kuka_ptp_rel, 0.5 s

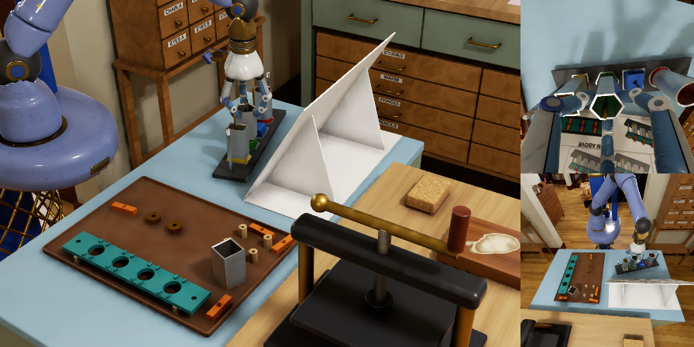R joints -57 36 -28 93 20 57 -48, 455 301 916, -1 0 -100, 34 94 0, 39, tips 0 -27 146, 23 13 145, -24 14 146. Torso joints 504. Base. Camera 1264 -802 1660, -48 68 -56, 83 56 -3

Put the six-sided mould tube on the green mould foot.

PTP_REL {A1 -0.19, A2 1.71, A3 -0.89, A4 -0.23, A5 2.01, A6 -0.23, A7 -2.07}
GRIP(23.8)
